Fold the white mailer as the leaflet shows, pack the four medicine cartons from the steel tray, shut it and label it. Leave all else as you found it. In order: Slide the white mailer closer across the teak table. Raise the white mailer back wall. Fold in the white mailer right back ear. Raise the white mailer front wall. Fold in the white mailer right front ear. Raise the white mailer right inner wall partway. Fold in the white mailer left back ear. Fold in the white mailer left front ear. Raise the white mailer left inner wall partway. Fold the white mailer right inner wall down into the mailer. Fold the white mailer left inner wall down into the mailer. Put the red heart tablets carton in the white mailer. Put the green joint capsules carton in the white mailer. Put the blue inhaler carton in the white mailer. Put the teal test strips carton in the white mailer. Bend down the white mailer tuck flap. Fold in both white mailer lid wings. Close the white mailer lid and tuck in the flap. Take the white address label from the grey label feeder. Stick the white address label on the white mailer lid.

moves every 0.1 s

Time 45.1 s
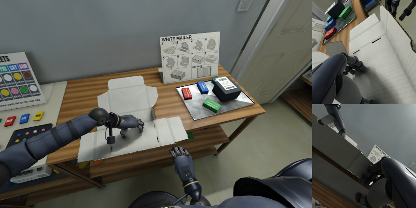C550 R519658306480568571480427565019t515526625i521561625m504560626r487561622l473562609e606613234 L469654332501600501409501458072t515498624i521412626m504410625r488407622l472406607e390594269 E486550

Rt501510497i500493498m500497498 Lt500498501m500499501
Rt502520493i499488496m500494497
R500501503502500501500t500503500i500499500m500499500 L500509498t500498500m500499500
R501502508508500502500t500507499i500499500m500499500 L499513498i500499500
R500503513510500502500t500502500i500501500m500501500 L499514498t500498500
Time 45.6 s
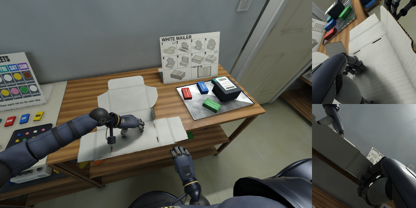C550 R519658308480564574481423561001t516540622i521555624m504557624r487560622l473562609e605614235 L470654332501600501409501458075t515500624i521410626m504410625r488407622l472406607e390594270 E486550

R499502518508500501500t500497500i500504500m500504500r500502500l500503500
R497500520500501500500t499487502i500511501m500510501r500507500l500507500
R495496519490503499500t499478503i500519502m500517502r501509499l500510500 L498514498
R493493516484504497500t499488502i500510501m500509501r500506500l500506500
R491493513483503497500t500486500i500512500m500515500r500510500l500511500 L498514498t500498501
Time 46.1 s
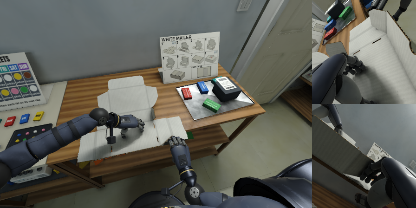C550 R518657317483569571482427566030t515525624i521569625m504570626r488568621l473571609e601617237 L470654332501600501409502458076t515500624i521410626m504409625r488407622l472406607e390594270 E486550

R488492510483503497500t500495500i500505500m500505500r500506500l500505500
R486492507482502497500t500490500i501513500m500509500r500511500l500510500
R483491504482501497500i501512500
R481490503483500496500i501511500 Lt500496500
R478490499484499496500t500502500i500502500m500497500r500498500l500498500 Lt500494500i500499499
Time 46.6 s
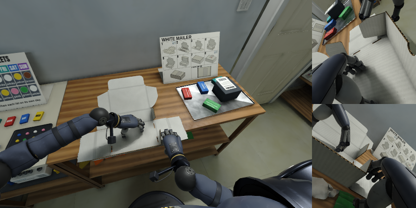C550 R509652318490590543481456588053t515514624i521584625m504581625r487581622l473583609e592623239 L470654332501600501409501458076t515501624i521410626m504408625r488407622l472406607e390594270 E486550

R475491495486499496500i500497500
R476494494490499497500t500510500i500492500m500492500r500492500l500493500e472513510
R480496494495500499500t500507500i500488500m500493500r500490500l500490500e478509506 Lt500495501
R485499495t500511500i500488500m500488500r500488500l500490500e484506501 Lt500496501
R489500497499500500500t500510500i500502500m500488500r500488500l500489500e489504499 Lt500497501i500499501
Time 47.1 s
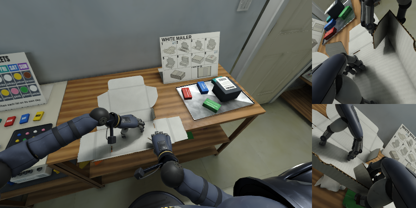C550 R499649314493595532479468592029t515525624i521571625m504568626r487567622l473570610e580629243 L470654332501600501409501458077t515500624i521410625m504408624r488407622l472406607e390594270 E486550

R492500499t500510500m500489500r500494500l500490500
Rt500503500m500494500r500494500l500494500
R499501502t501503499i500493499m500500499r500500499l500500499
Rt503514495i500487498m500497497r500501500
Rt504524491i500483497m500494497r500502500l500502500
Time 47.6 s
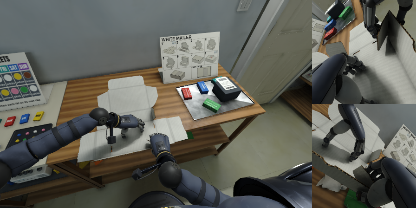C550 R497649314493595531479468592021t514531624i521572625m504561625r487562621l473564609e578630243 L470654332501600501409501458076t515500624i521410626m504408625r488407622l472406607e390594270 E486550

Rt504527489i500487497
R501500503i500491498m500494498r500499500l500499500 Lt500496500
R503499504t501511496i500497500r500498500l500498500
R507499507t500501500i500501500m500498499r500499500l500499500
R512500510t499496501i500502500m500500499r500501500l500501500
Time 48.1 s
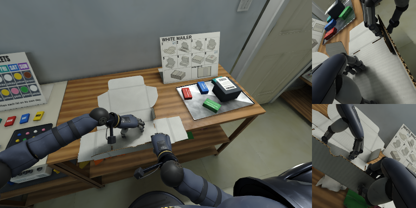C550 R500649315492595531479468592003t517542621i521562623m504558624r487562622l473564609e580629243 L470654332501600501409501458076t515500624i521409626m504408625r488407622l472406607e391594270 E486550

R516502512503500500500t498495501i500504500m500502500r500503500l500503500
R518505511507500501500t498500500i499500500m500499500r500501500l500501500 Lt500498501
R519509507511501502500t499501499i499500500m500501500r500501500l500501500
R518511503514501503500t498500499i500503500m500504500r500504500l500504500
R517511500514500503500t499484502i501515502m500513501r500510500l500513500
